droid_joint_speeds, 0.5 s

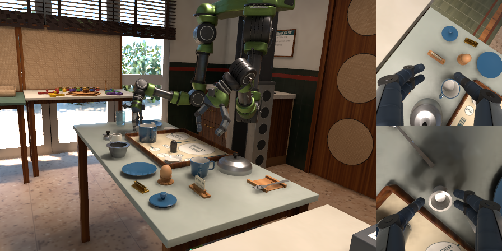R joints 21 -2 107 38 -92 113, 468 -294 45, 0 0 -100, -61 -80 0, 56, tips 0 -37 146, 12 35 146, -12 35 146. L joints 41 8 122 47 -107 93, 482 456 207, 37 21 -90, 50 -87 0, 56, tips 0 37 145, 12 -36 146, -12 -36 146. Torso joints 666. Base. Camera 1059 1275 448, -50 -84 -23, -86 50 5

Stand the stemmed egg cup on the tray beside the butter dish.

[0.00, 0.00, -0.01, 0.00, 0.01, 0.00, 0.63, 0.000, 0.009, 0.002, 0.000, -0.009, 0.002, 0.000, -0.009, 0.002, 0.00, 0.00, 0.00, 0.00, 0.00, 0.00, 0.55, 0.000, 0.000, 0.000, 0.000, 0.000, 0.000, 0.000, 0.000, 0.000, 0.000, 0.000, 0.000, 0.000]
